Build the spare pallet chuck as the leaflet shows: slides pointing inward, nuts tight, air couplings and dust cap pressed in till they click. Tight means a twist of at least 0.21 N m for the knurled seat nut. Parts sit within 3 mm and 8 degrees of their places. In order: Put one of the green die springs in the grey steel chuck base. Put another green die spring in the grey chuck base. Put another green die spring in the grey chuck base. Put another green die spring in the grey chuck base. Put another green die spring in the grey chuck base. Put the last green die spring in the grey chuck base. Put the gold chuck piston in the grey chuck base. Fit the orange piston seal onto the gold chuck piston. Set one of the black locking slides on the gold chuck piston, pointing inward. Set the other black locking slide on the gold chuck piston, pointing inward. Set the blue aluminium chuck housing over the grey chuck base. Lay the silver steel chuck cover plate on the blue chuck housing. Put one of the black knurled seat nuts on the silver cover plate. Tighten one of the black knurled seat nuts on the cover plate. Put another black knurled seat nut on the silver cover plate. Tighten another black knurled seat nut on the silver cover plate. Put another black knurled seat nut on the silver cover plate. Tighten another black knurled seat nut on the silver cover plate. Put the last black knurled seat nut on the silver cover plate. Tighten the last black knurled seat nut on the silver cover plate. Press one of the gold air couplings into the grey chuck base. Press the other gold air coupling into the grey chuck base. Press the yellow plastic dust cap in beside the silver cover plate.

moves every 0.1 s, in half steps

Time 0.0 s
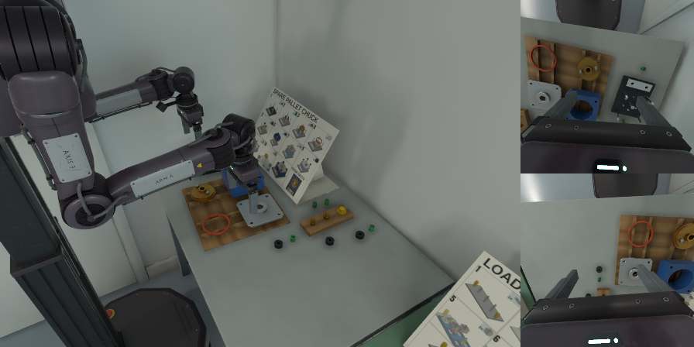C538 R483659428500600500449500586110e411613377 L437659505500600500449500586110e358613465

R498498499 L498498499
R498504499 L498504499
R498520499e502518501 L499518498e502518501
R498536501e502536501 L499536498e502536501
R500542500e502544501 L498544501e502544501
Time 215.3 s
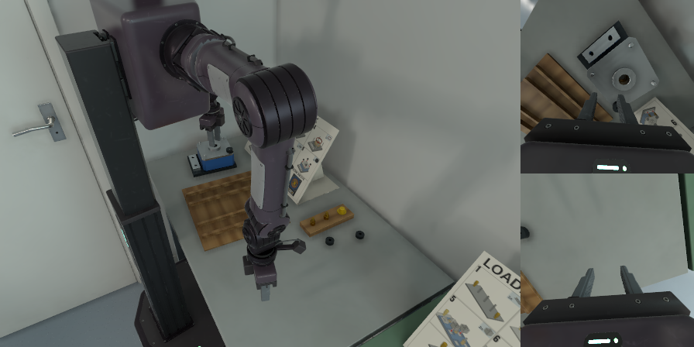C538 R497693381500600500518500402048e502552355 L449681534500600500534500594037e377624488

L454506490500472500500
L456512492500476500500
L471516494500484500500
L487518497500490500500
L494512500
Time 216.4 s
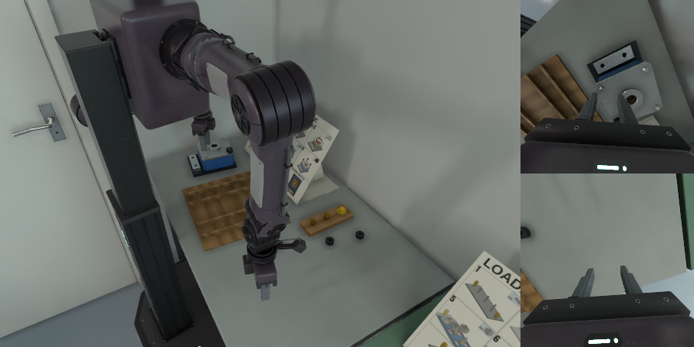C538 R497692380500600500518500402048e501550355 L442684532500600500518500598037e367617487

R499454502e498456499 L498454501e501458498
R499448502e491450498 L498448501e504458493
R498450501e496452499 L498452501e503458495
R498456501e500458500 L498458501e500458500
R498464501e504466501 L499466502e496460507
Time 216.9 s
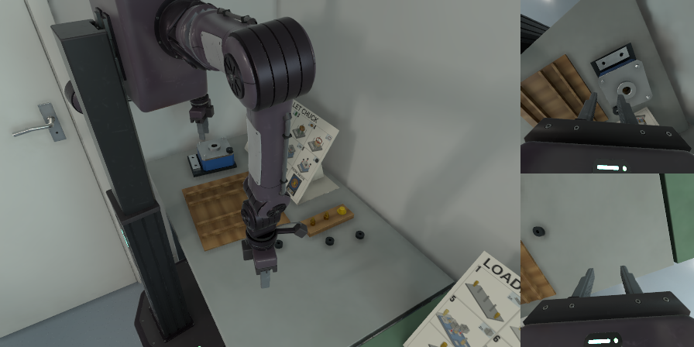C538 R497680380500600500518500402048e500537354 L442671532500600500518500598037e367606486

R498476501e511478503 L499478502e493466512
Le496482509
hold
hold
hold
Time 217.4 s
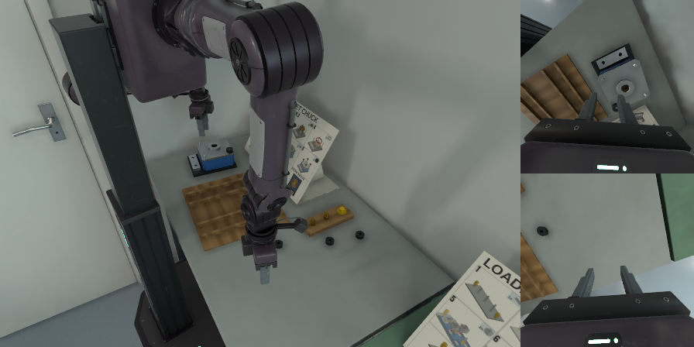C538 R497676381500600500518500402048e502534355 L442667532500600500518500598037e367601488

hold
B500500502
B498501509
B496502520
B494503532
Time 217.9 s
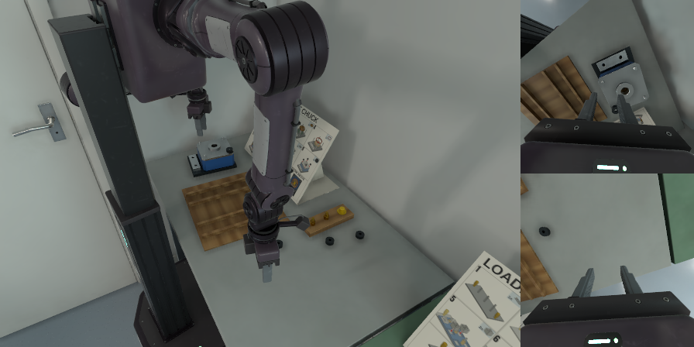C538 R498676383500600500521500402048e504534357 L439667533500600500515500599037e365601486

B493504543
B491504553
B489505560
B488506567
B487506572
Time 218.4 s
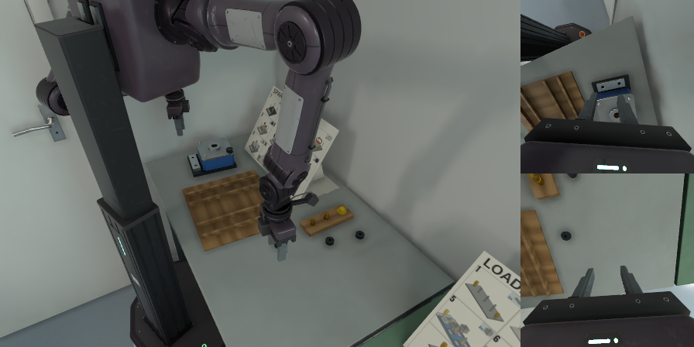C538 R507676399500600500541500409048e518534375 L417667533500600500494500600037e355601472

B486505574
B486506575
B487506574
B487506571
B488505566
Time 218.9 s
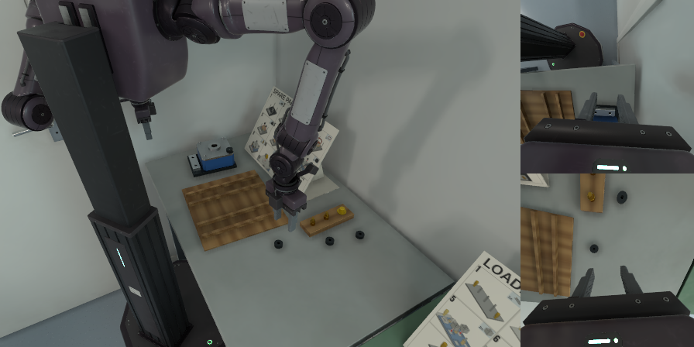C538 R512676423500600500565500424048e530534403 L388667526500600500466500594037e346601450

B489505560
B491504551
B493503541
B495502530
B497502519
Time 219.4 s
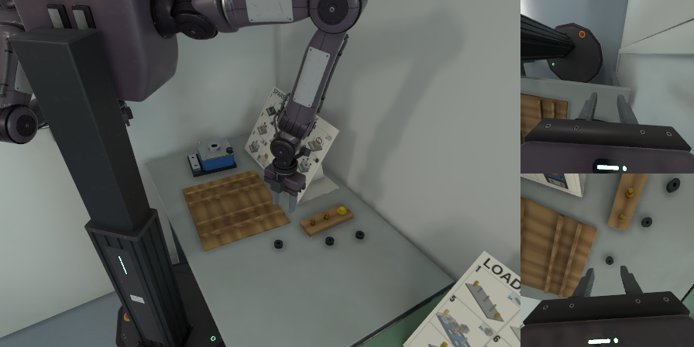C538 R512676438500600500577500437048e533534423 L372667518500600500450500586037e344601435

B499501508
hold
hold
hold
hold
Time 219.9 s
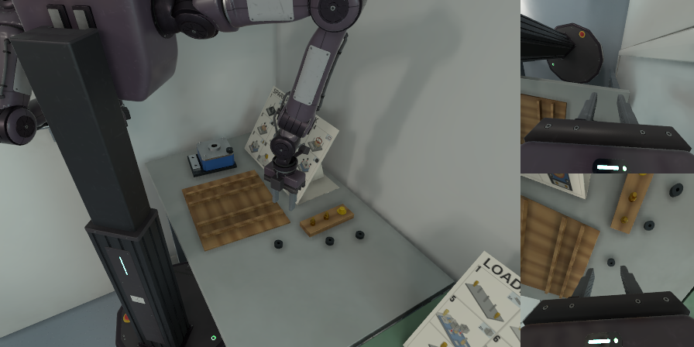C538 R512676440500600500579500438048e533534424 L370667517500600500448500585037e344601434

hold
R497502497500496500500
R496508495500490500500
R496516493500484500500
R493522490500478500500
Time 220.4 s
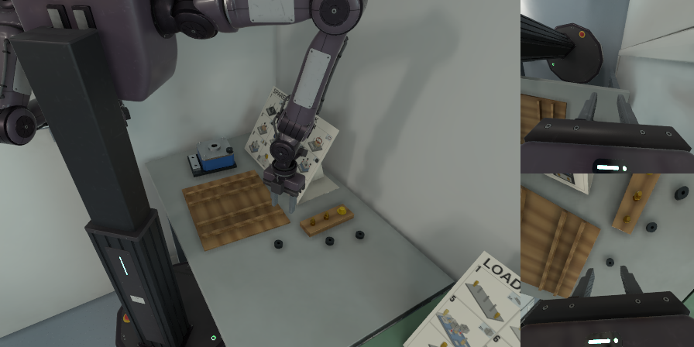C538 R512678439500600500584500446048e534536426 L370667517500600500448500585037e344601434

R492530486499472498500
R491536482499468498500
R488542479500466500500
R488546479500466500500
R488550480500468500500
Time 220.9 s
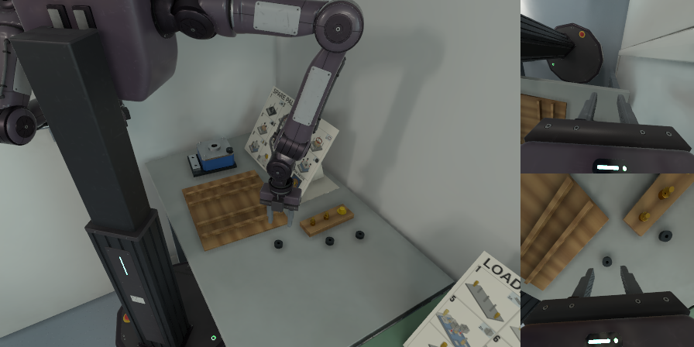C538 R510690433500600500597500475048e537548434 L370667517500600500448500585037e344601434

R491548482500468500500e501552525
R493542490500472500500e495548512
R494534493500478500500
R497522497500486500500
R498512501500492500500
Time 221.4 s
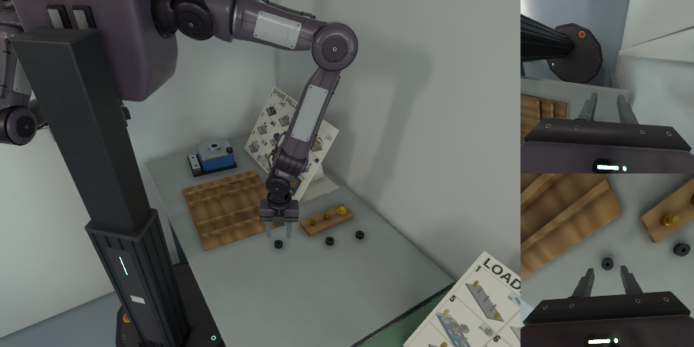C538 R509700431500600500600500495048e536559439 L370667517500600500448500585037e344601434

R498506501
hold
hold
hold
R499508498
R499520498
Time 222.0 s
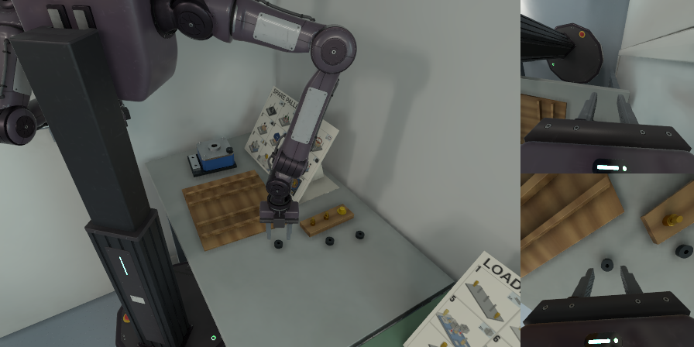C538 R509702431500600500600500496048e536561439 L370667517500600500448500585037e344601434

R498532501
R500538500
R498532499
R498520499
R498508501
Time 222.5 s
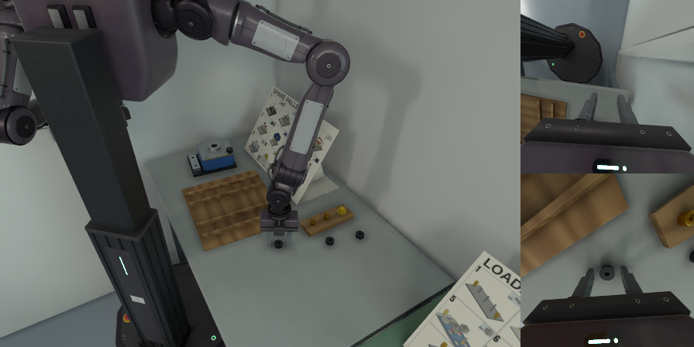C538 R509710431500600500600500496048e534569442 L370667517500600500448500585037e344601434

hold
hold
R499500498502500499460
R499500498502500499460
R498498499499500498460
R498498501
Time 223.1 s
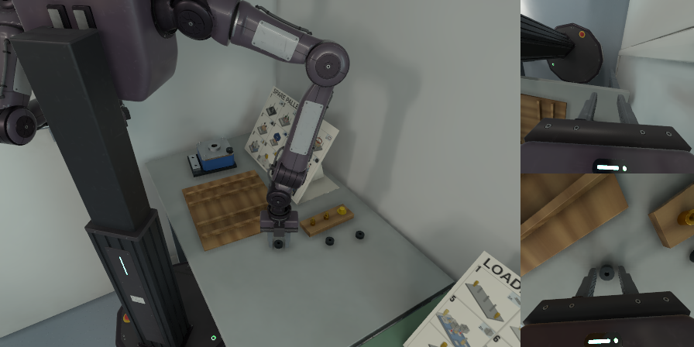C538 R509710431500600500600500496033e534570442 L370667517500600500448500585037e344601434

R498498501500500500468
hold
hold
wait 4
R498484501
R498468501500498500500
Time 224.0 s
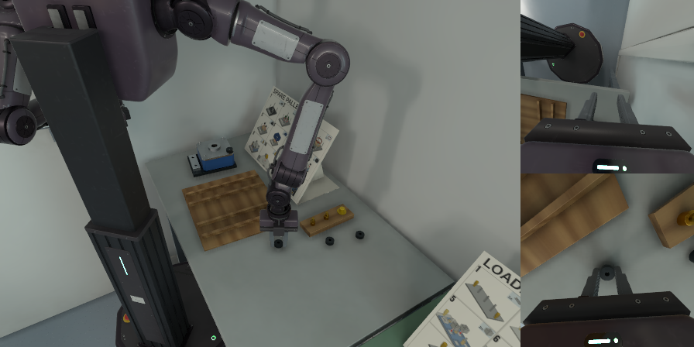C538 R509709431500600500600500496027e534569442 L370667517500600500448500585037e344601434

R498446501500492500500
R495426504500486500500
R490412517500480500500
R484408538500474500500
R473424560500472500500
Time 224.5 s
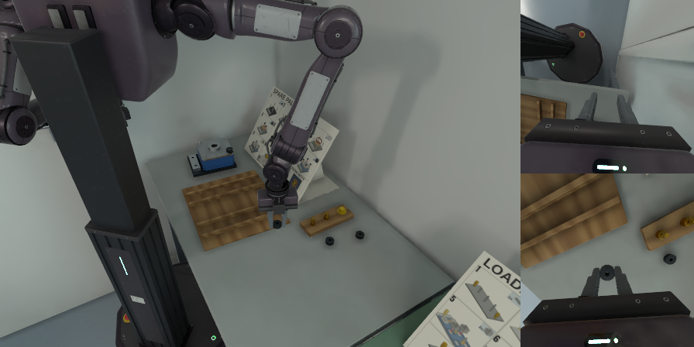C538 R507689435500600500599500512027e537549435 L370667517500600500448500585037e344601434

R466446580500472500500
R462468594500472500500
R461486598500472500500
R458496601500470500500
R458498601500470500500
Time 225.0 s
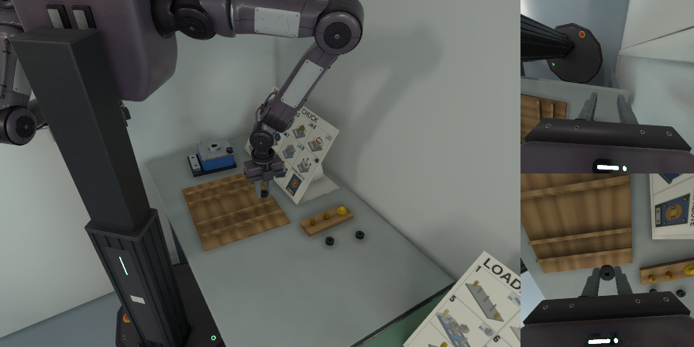C538 R497681460500600500592500539027e537550437 L370667517500600500448500585037e344601434

R458498601500472500500
R457498599500472500500
R457498599500472500500e494554576
R457500599499472498500
R460498601499472498500
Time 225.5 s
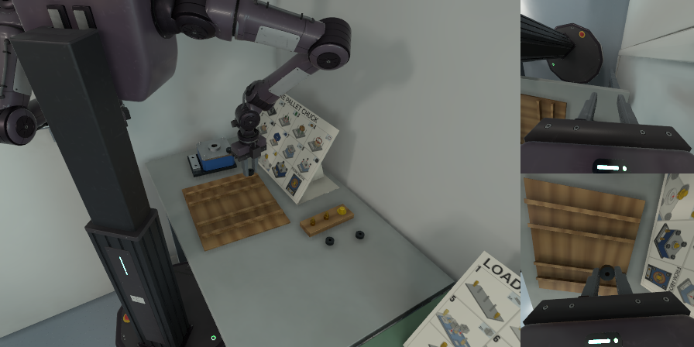C538 R486681486500600501580500560027e536565455 L370667517500600500448500585037e344601434

R459498599500472500500
R457498599500472500500
R457498597500472500500
R457498597500470500500
R457498599500470500500
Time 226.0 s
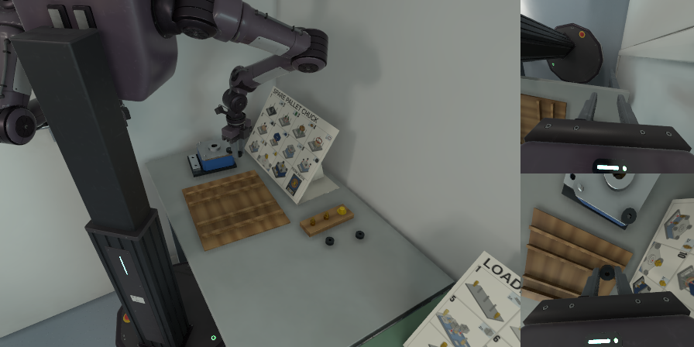C538 R473681517500600500557500582027e527575479 L370667517500600500448500585037e344601434

R457498599500470500500
R459496599502470499500
R461496596502468499500
R460498594500464500500
R463498589500464500500
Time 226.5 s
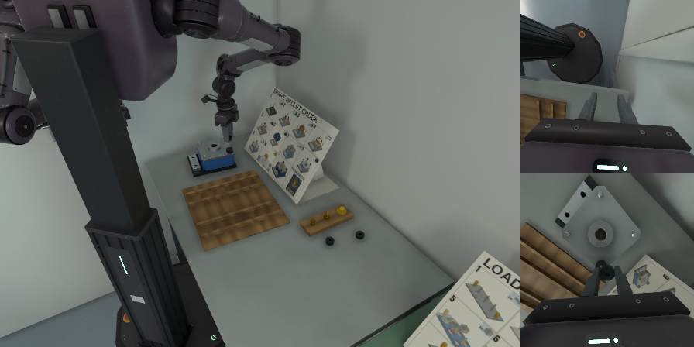C538 R462681544500600500529500596027e511578500 L370667517500600500448500585037e344601434

R466498584502466499500
R472506570502472499500
R479516550502478499500
R489520526502486499500
R497518511502492499500
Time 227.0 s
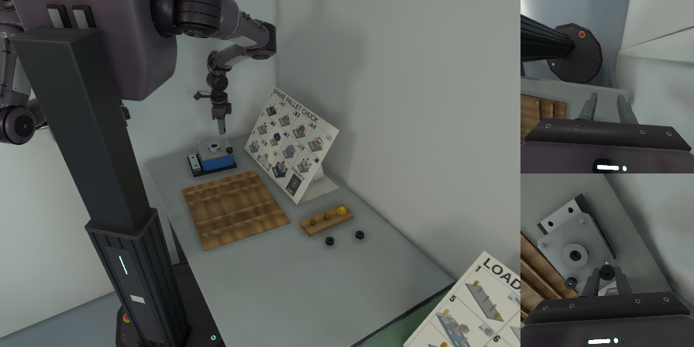C538 R455684561500600500505500600027e496578511 L370667517500600500448500585037e343601433

R500510500500496500500
hold
R499500498
hold
R499498498
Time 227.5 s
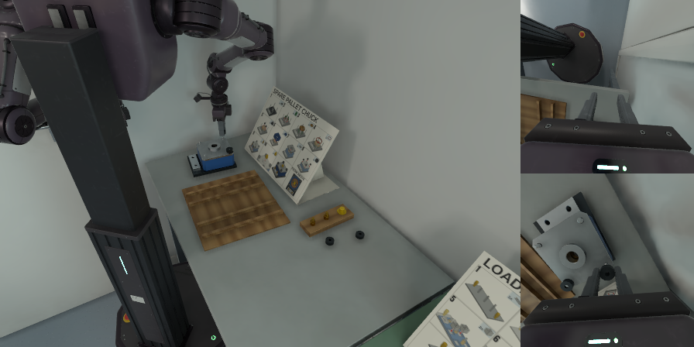C538 R455686562500600500504500600027e495578512 L370667517500600500448500585037e344601433

hold
hold
R501498498
R503498495
hold
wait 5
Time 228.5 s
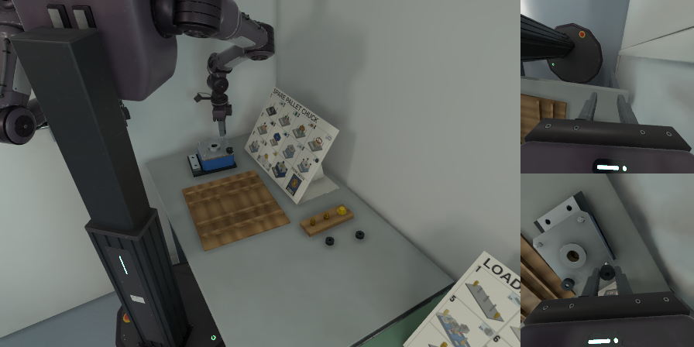C538 R455686561500600500504500600027e495578511 L370667517500600500448500585037e344601433

R498506499
R497514497
R497518497
R499518498
R501516498
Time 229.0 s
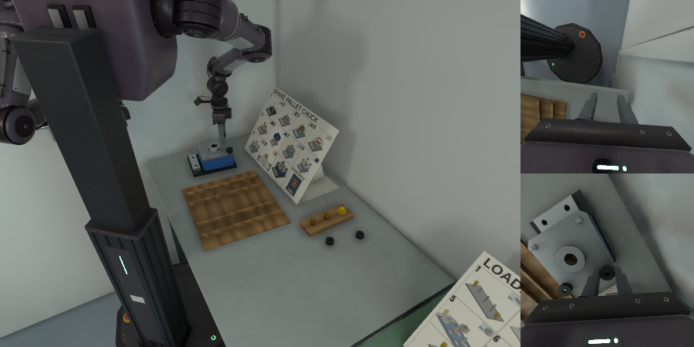C538 R455690561500600500504500600027e493580511 L370667517500600500448500585037e344601433

R499512498
hold
hold
hold
R499504498500516500500
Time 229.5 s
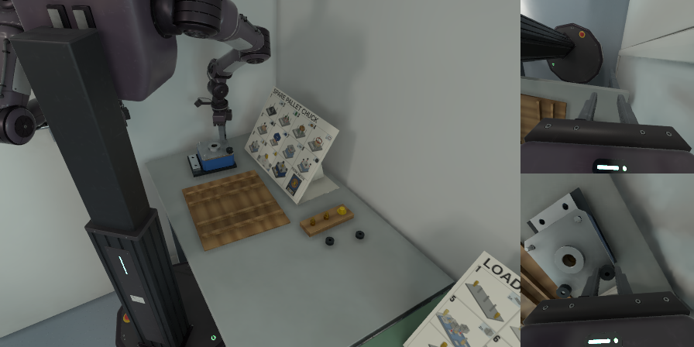C538 R455691561500600500504500600027e492581511 L370667517500600500448500585037e344601434

R499504498501536502500
R499504498501564502500
R499504498500592500500
R499504498500604500500
R499504498502606499500
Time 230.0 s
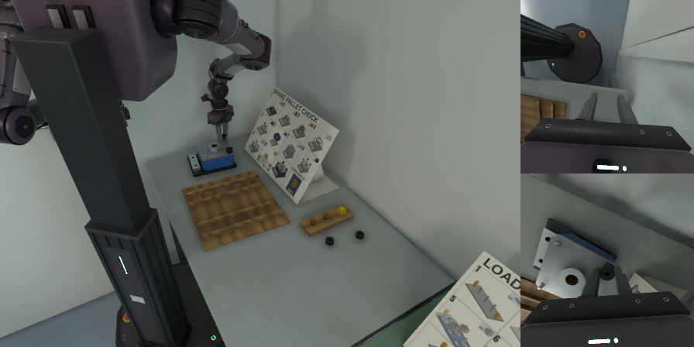C538 R455691561500600500565500576027e492585508 L370667517500600500448500585037e344601434

R499504498502606499500
R499504498501606502500
R500504500501606502500
R500502500502606499500
R500502500502606499500
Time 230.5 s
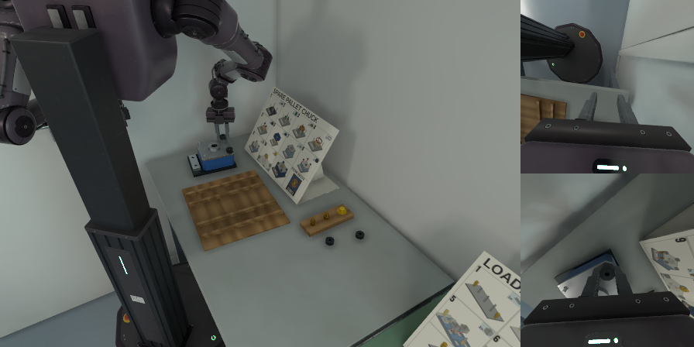C538 R455691561500600500600500496027e492592503 L370667517500600500448500585037e344601434

R500502500500606500500
R500502500500606500500
R500502500502606499500
R499502498502606499500
R499502498501606502500
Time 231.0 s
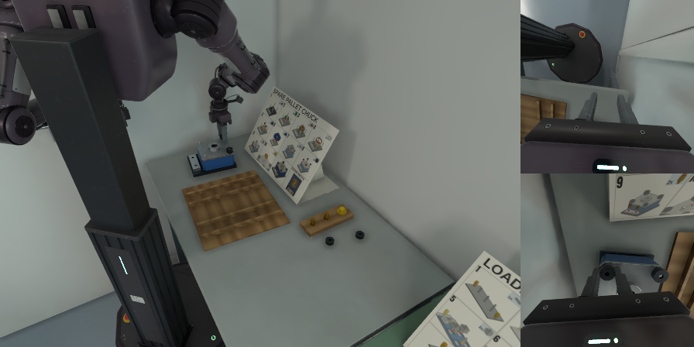C538 R455691561501600500541500409027e489598497 L370667517500600500448500585037e344601434

R499502498501606502500
R499502498502606499500e477528471
R499502498502606499500
R499502498501606502500
R499502498501606502500
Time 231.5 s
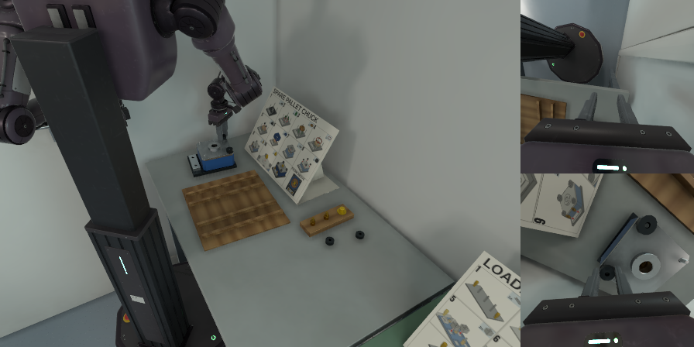C538 R455691561500600500453500412027e483606490 L370667517500600500448500585037e343601434

R499502498500606500500
R499502498500606500500
R499502498502606499500
R499502498500606500500
R499502498501606502500
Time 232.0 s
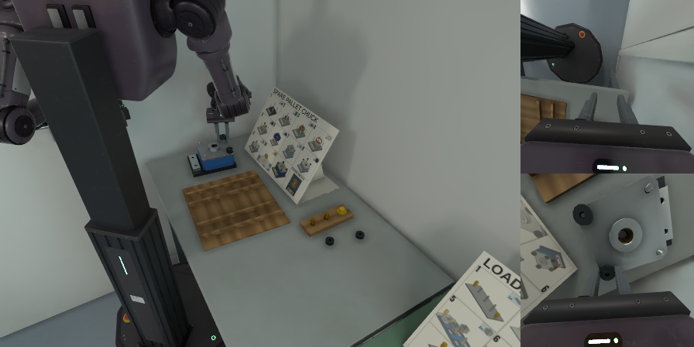C538 R455691561500600500400500502027e475612481 L370667517500600500448500585037e344601434

R499502498501606502500
R499502498500606500500
R499502498500606500500
R499502498501606502500
R499502498501606502500
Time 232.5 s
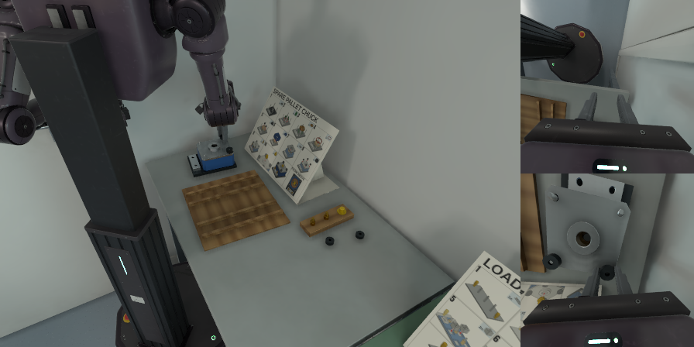C538 R455691561501600500440500580027e467615475 L370667517500600500448500585037e344601434

R498500499502606501500
R498500499502606501500
R498502499501598502510
R498500499501562502500
hold
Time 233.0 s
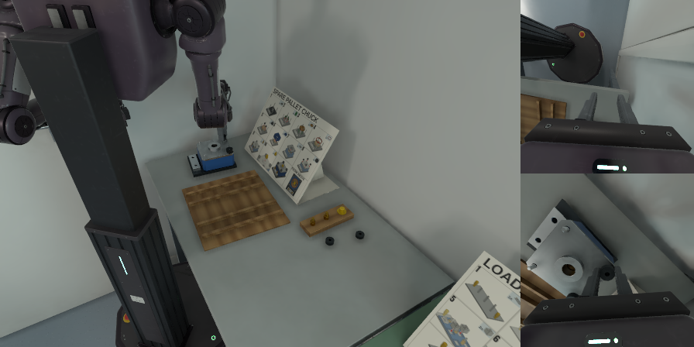C538 R455691561500600500531500595027e461615473 L370667517500600500448500585037e344601434

R499500498500504500500
hold
hold
R499498498
hold
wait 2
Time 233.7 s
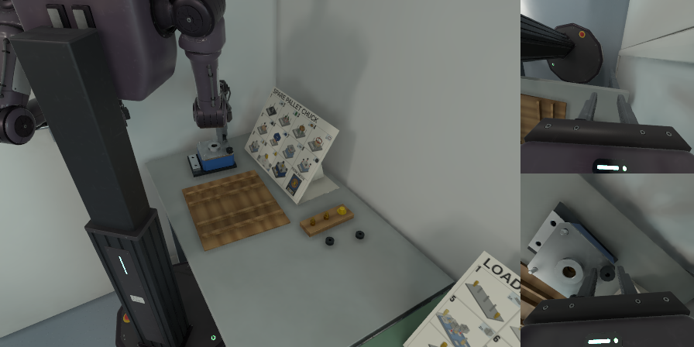C538 R455691561500600500533500594037e461615473 L370667517500600500448500585037e344601434

R500500500500456500500
R502500499500412500500
R503498497500400500500e530500504
R501498498501400502500
R501498498501398502500
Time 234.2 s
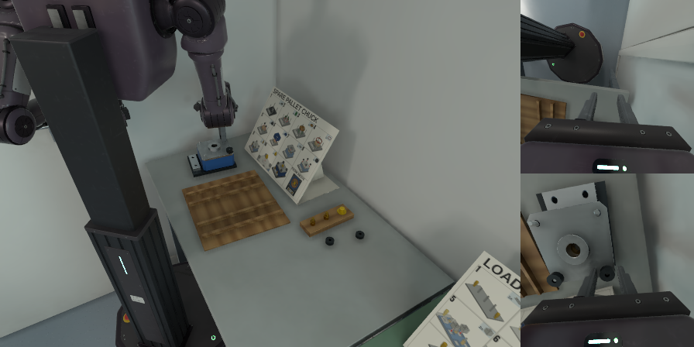C538 R455691561501600500472500596037e466615474 L370667517500600500448500585037e344601434

R499498498500398500500
R500498500500400500500
R500498500500400500500
R501500498500400500500e531484529
R501500498498400501500
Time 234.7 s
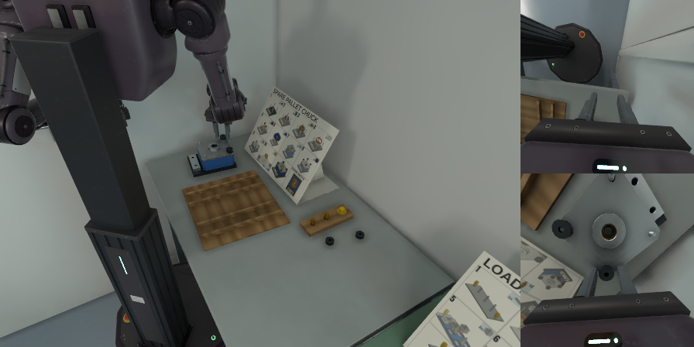C538 R454692561500600501402500520037e473613479 L370667517500600500448500585037e344601434

R501498498498400501500
R499498498500400500500
R499498498500400500500
R501498498500400500500
R501498498500400500500
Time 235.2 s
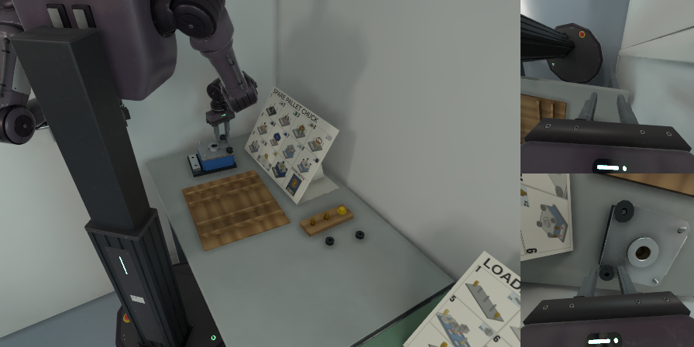C538 R455692561500600501429501429037e482607488 L370667517500600500448500585037e343601434

R502498499500400500500
R500498500498400501500
R499498498498400501500
R499498498500400500500
R499498498500398500500
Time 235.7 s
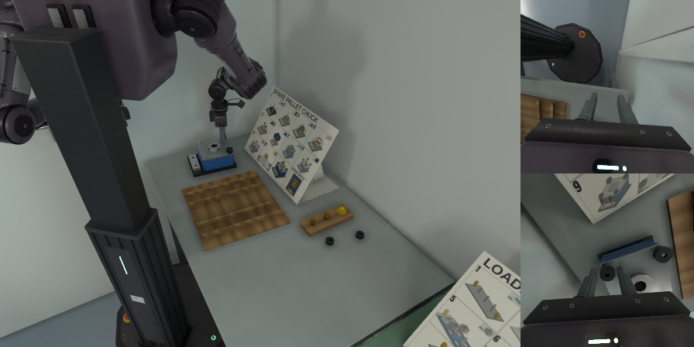C538 R455692561500600500509500400037e488600495 L370667517500600500448500585037e343601434

R499498498500398500500
R499498498500400500500
R499498498500400500500
R499498498500398500500
R499498498500398500500
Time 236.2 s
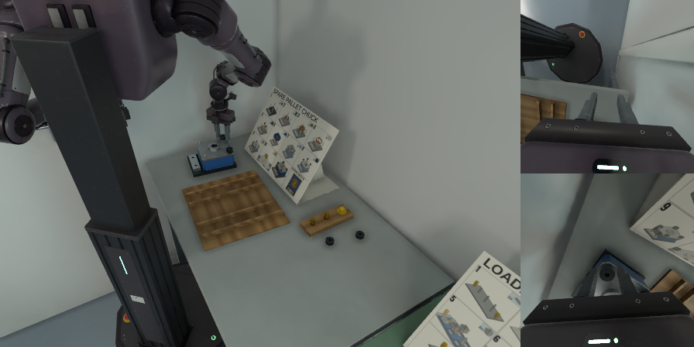C538 R455692561500600500592500461037e491594502 L370667517500600500448500585037e343601434

R499498498500400500500
R499498498500400500500
R499498498500398500500
R500498500500398500500
R499498498500400500500
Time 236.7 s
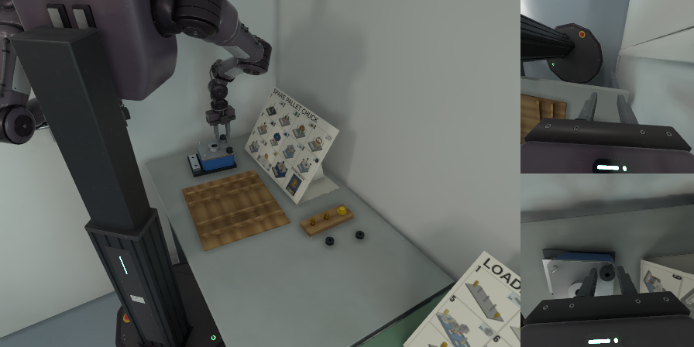C538 R455692561500600500583499555037e492587507 L370667517500600500448500585037e343601434

R499498498500398500500
R499498498500398500500
R499498498500400500500
R499498498500406500500
R501498498500442500500
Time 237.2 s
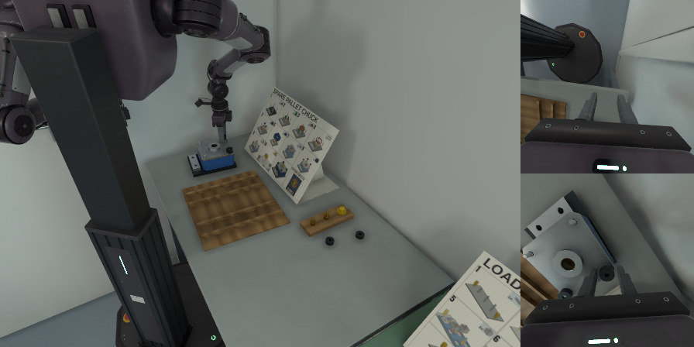C538 R455692561500600501503499600037e492580512 L370667517500600500448500585037e343601434

hold
R501498498498498501500
R499498498500500500463
hold
hold
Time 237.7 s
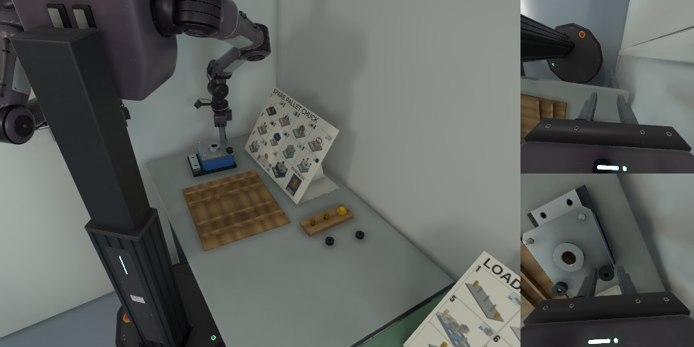C538 R455691561500600501494499600036e492579512 L370667517500600500448500585037e343601434

hold
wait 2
R499498498500500500500
hold
hold
R499498498500544500500
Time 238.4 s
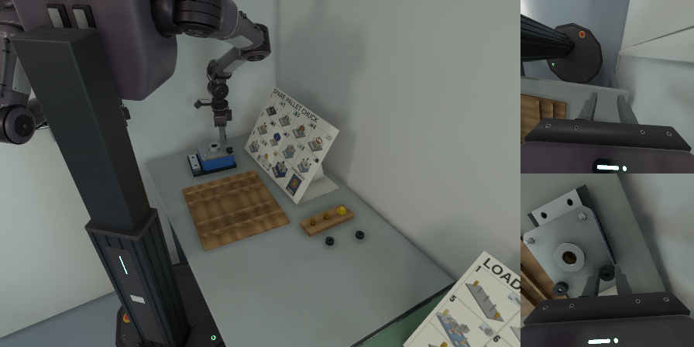C538 R455691561500600500494500600026e492579512 L370667517500600500448500585037e343601434

R499498498500588500500
R499498498500600500500
R501500498500602500500e498530480
R501500498502602499500
R501498498502602499500
